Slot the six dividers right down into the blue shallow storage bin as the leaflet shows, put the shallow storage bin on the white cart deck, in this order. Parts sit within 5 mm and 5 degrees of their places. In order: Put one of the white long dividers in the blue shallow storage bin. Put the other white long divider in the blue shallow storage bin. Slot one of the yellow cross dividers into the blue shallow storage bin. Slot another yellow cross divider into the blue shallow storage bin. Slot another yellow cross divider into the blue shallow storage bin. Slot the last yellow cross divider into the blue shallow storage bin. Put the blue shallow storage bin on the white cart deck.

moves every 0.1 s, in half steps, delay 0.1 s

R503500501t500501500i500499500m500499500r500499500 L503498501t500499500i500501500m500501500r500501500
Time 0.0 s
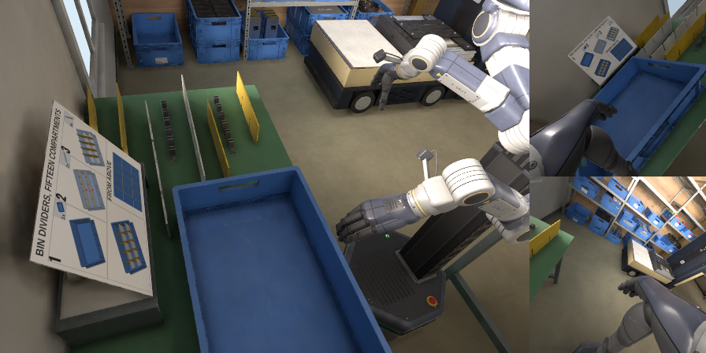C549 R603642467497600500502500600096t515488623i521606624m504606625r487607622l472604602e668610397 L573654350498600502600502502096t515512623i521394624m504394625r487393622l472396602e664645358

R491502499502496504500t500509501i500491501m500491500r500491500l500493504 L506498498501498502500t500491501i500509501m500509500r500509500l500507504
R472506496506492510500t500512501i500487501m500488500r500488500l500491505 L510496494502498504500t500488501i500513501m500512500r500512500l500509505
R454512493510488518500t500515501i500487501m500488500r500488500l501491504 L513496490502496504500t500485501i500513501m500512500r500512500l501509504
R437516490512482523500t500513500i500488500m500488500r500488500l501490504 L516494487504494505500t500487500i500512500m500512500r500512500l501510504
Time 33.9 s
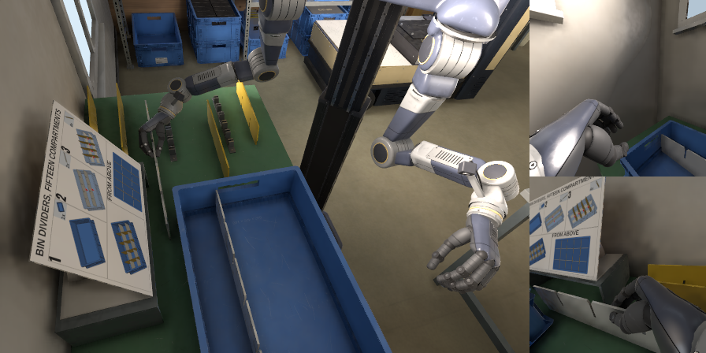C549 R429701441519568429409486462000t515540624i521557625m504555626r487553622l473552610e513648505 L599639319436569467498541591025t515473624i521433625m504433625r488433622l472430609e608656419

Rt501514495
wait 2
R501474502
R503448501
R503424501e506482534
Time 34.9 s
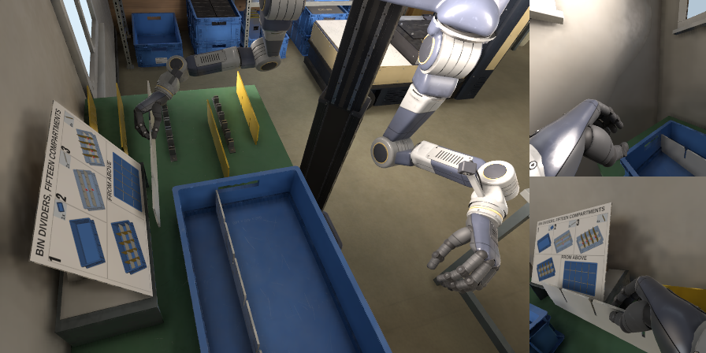C549 R429678441519568430408486462000t516540625i521557625m504554625r487551621l473551610e515643513 L599639319436569467498542591025t515473624i521433625m504433625r488433622l472430609e608656419

R515402489
R533414475
R552432459e514486518
R570460445e527494508
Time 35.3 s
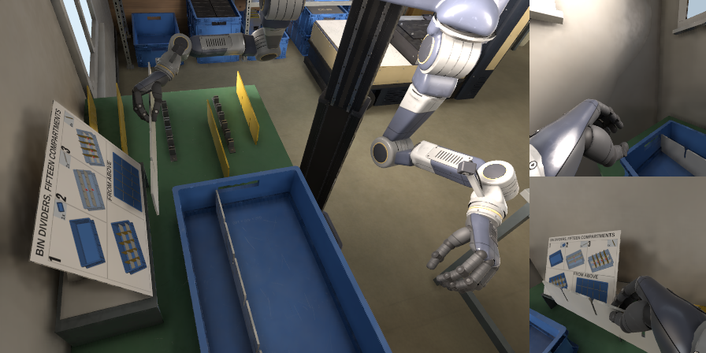C549 R434658436519568430408486462000t516540625i521557625m504554625r487551621l473551610e514638520 L599639319436569467498542591025t515473624i521433625m504433625r488433622l472430609e608656419

R580482438e538502497
R583494435497500499500t500514495r501498499e539508490
R584500432e538508488
R584502432e535510485
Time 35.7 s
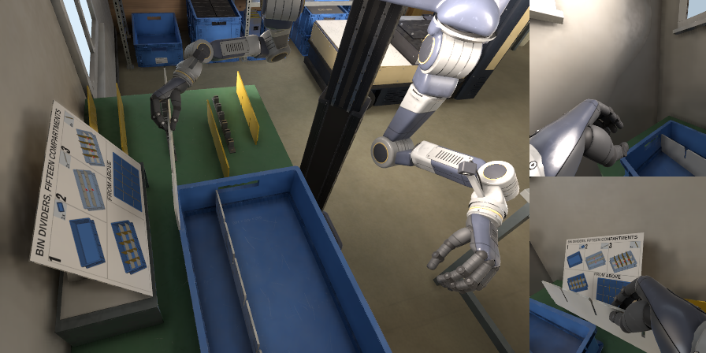C549 R451655422519568429408486463000t516540625i521557625m504554625r488551621l473551610e522638520 L599639319436569467498541591025t515473624i521433625m504433625r488433622l472430609e608655419

R583500435498498501500
R583502435
R585502434
R585502434499500498500
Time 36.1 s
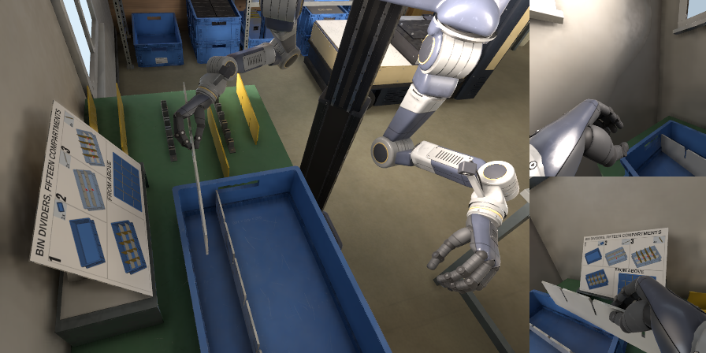C549 R469655407519567428408486462000t516540625i521557625m504554625r488551621l473551610e529640516 L599639319436569467498541591025t515473624i521433625m504433625r488433622l472430609e608655419

R585502434
R585500434498500501500
R585502434
R585502434
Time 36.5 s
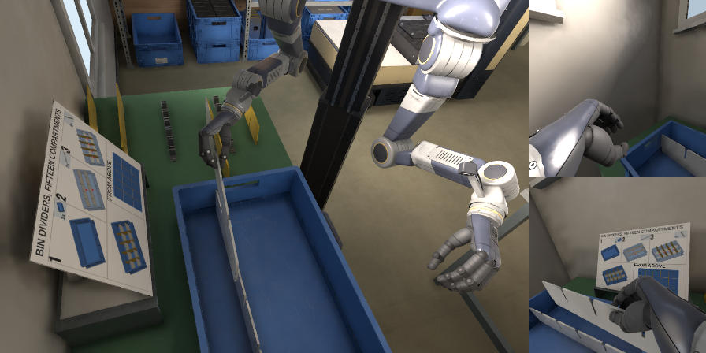C549 R487656392518566427408485463000t516540625i521557625m504554625r488551621l473551610e537644509 L599639319436569467498541591025t515473624i521433625m504433625r488433622l472430609e608655419

R585500434
R585502434e485522459
R585500434497500499500e470526454
R585500434
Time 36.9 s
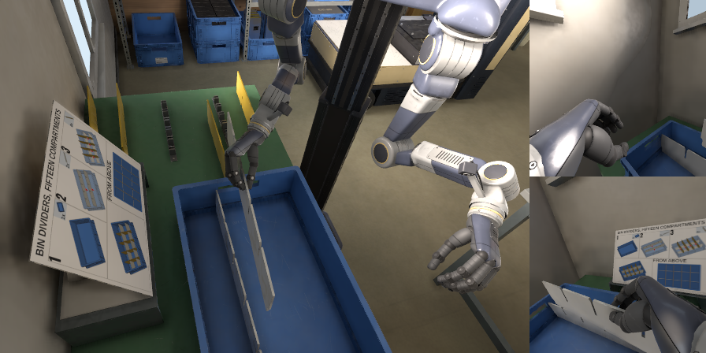C549 R506657377518566428408486463000t516540625i521557625m504554625r488551621l473551610e537648500 L599639319436569467498541591025t515473624i521433625m504433625r488433622l472430609e608655419

R585500434m501495497
R585500434
R582502437
R577502441
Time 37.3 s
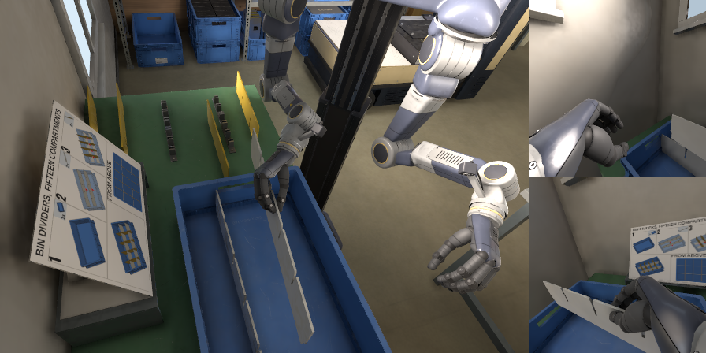C549 R524657362518566427408485464000t516540625i521557625m504554625r488550621l473551610e523655484 L599639319436569467498541591025t515473624i521433625m504433625r488433622l472430609e608656419

R569500447
R554498458497500499500
R539496473
R519496488
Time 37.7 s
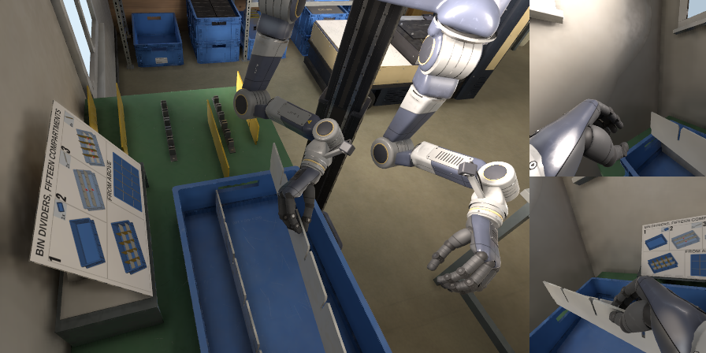C549 R538658351518565426408485464000t516540625i521557625m505554625r488550621l473551610e505653457 L599639318436569467498541591025t515473624i521433625m504433625r488433622l472430609e608656419

hold
hold
hold
hold
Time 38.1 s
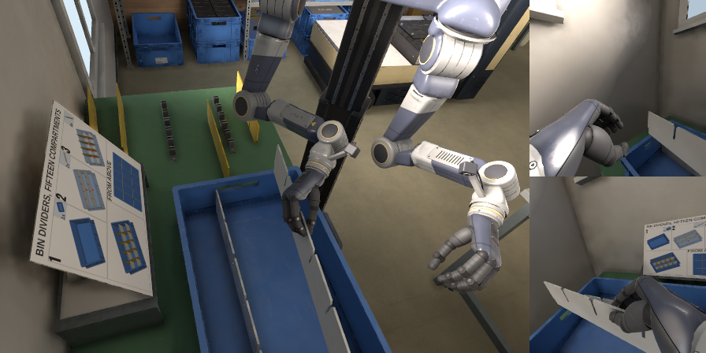C549 R539658349518565426408485464000t516540625i521557625m505553625r488550621l473551610e505652453 L599639319436569467498541591025t515473624i521433625m504433625r488433622l472430609e608656420

hold
R499502503500494500500
R495506504498488501500
R493508505498486501500
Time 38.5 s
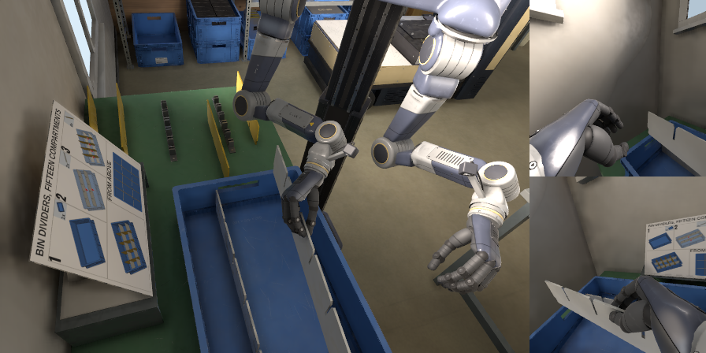C549 R539658349521565427409485461000t516540625i521557625m505553625r488550621l473551610e505652454 L600639318436569467498541591025t515473624i521433625m504433625r488433622l472430609e608656419

R495506504498488501500
hold
hold
hold
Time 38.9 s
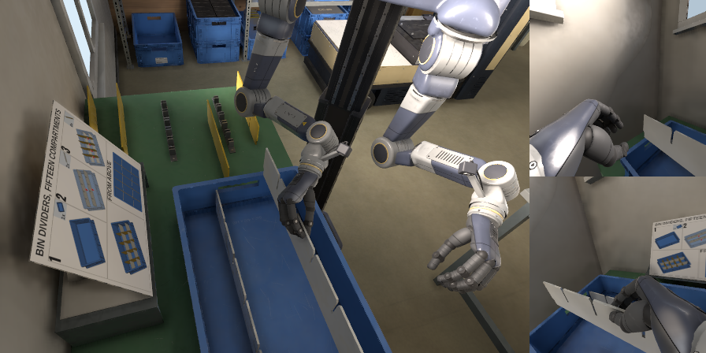C549 R539660350525564428412484455000t516540625i521557625m505553625r488550621l473551610e506654460 L599639319436569467498541591025t515473624i521433625m504433625r488433622l472430609e608656419

R500510504
R500522504
R500526504498500501500
R499526503
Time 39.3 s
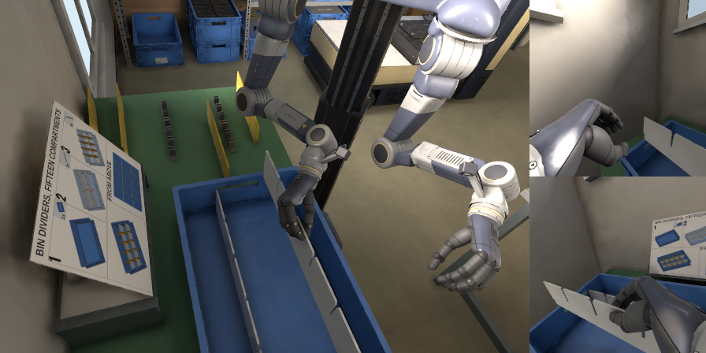C549 R539663350525564428412484456000t516540625i521557625m505553625r488550621l473551610e506654461 L599639318436569467498541591025t515473624i521433625m504433625r488433622l472430609e608656419

R499526503
R499528503
R499528503
R500526504t499514494m500495498
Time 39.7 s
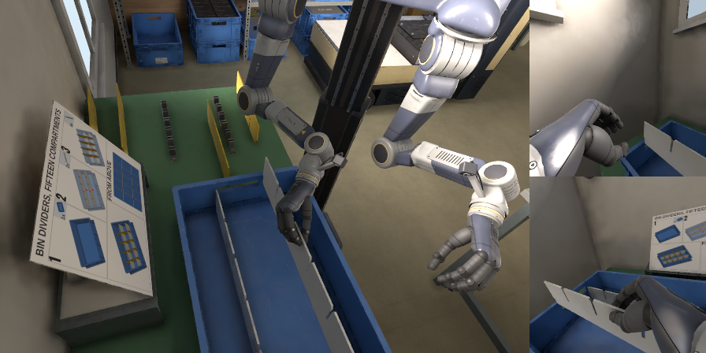C549 R539669349525564427412484456000t516540625i521557625m505553625r488550621l473551610e507654463 L599639319436569467498541591025t515473624i521433625m504433625r488433622l472430609e608656419

R497522508
R498518510
R498522510
R500526504
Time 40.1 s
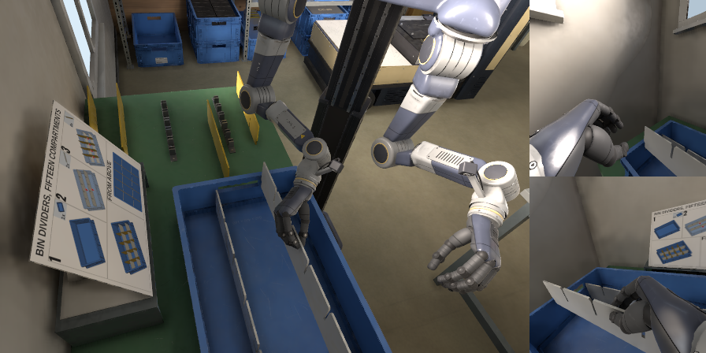C549 R538675350525564427412484456000t516540624i521557625m504553625r488550621l473551610e509655466 L599639319436569467498541591025t515473624i521433625m504433625r488433622l472430609e608656419

R498532501503500501500
R500538500505500502500
R500548500505500502500
R499556503
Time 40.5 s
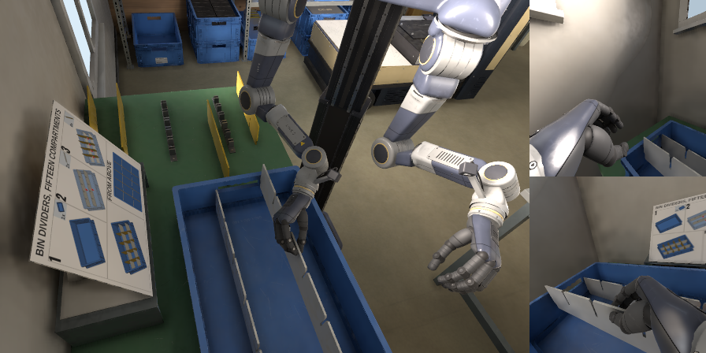C549 R539683350524566429412484455000t516540624i521557625m504553625r488550621l473551610e509655465 L600639318436569467498541591025t515473624i521433625m504433625r488433622l472430609e608656419

R498558505
R500552504
R501538502
R498526501
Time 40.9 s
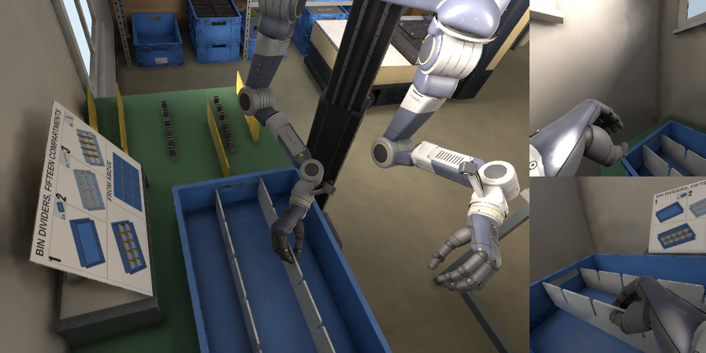C549 R539695350524566429412484455000t516540624i521557625m504553625r488550621l473551610e508654463 L599639319436569467498541591025t515473624i521433625m504433625r488433622l472430609e608656419

R499520503e492496486
R500516504e493496488
R499508503e497500493
hold
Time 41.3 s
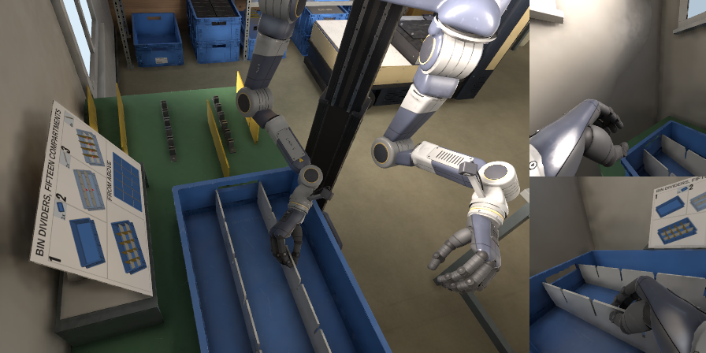C549 R539700350524566429412484455000t516540624i521557625m504553625r488550621l473551610e507654461 L599639318436569467498541591025t515473624i521433625m504433625r488433622l472430609e608655420

R499498503502500499500
hold
hold
R501500502t499510496i499494498m500496498
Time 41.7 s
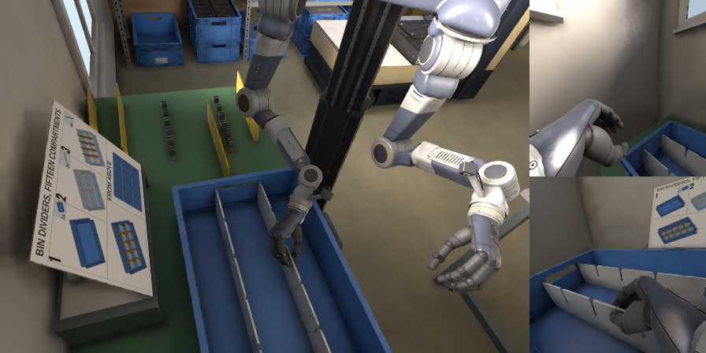C549 R539700350524567430412484455000t516540624i521557625m504553625r488550621l473551610e507654461 L599639319436569467498541591025t515473624i521433625m504433625r488433622l472430609e608656419

Rt499504499i500498499m500499499r500499500
Rt500499500i500501500m500501500r500501500l500501500
Rt500498500i500503500m500502500r500502500l500503500
Rt500497500i500504500m500503500r500504500l500504500
Rt500497500m500504500r500504500l500504500
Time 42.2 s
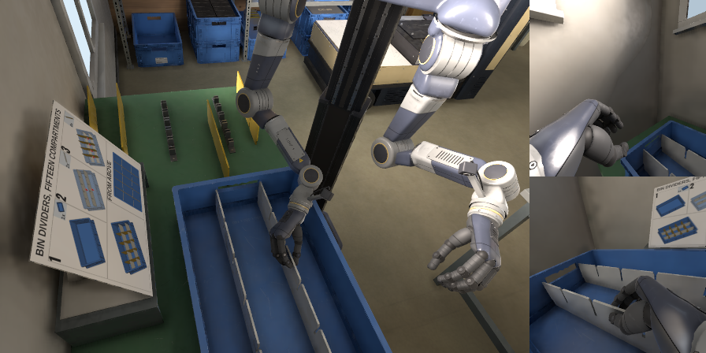C549 R539700350524567430412484455003t516538624i521558625m504555625r488551621l473553610e507654460 L599639319436569467498541591025t515473624i521433625m504433625r488433622l472430609e608656419

R499498503t500497500i500501500m500504500r500506500l500505500
Ri500499500m500503500r500506500l500506500
Rt499498500r500505500l500506500
hold
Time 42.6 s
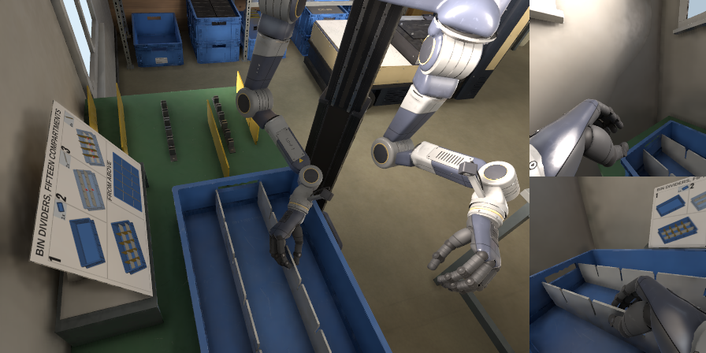C549 R539700350524567430412484455010t516535624i521561625m504559625r488558621l473559610e507654461 L599639319436569467498541591025t515473624i521433625m504433625r488433622l472430609e608656419

Ri500500501
hold
hold
Rt500496500i500504500m500504501r500504500l500504500
Rt500495500i500505500m500506501r500505501l500505500
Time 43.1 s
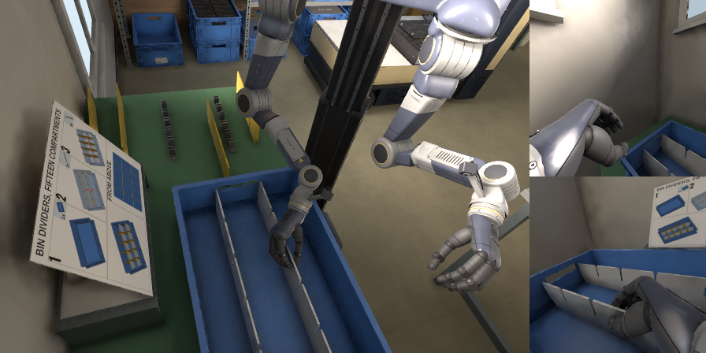C549 R539700350524567430412484455011t515533624i521560626m504560625r488560621l473563610e507654461 L599639319436569467498541591025t515473624i521433625m504433625r488433622l472430609e608656419

Rm500505500
hold
hold
hold
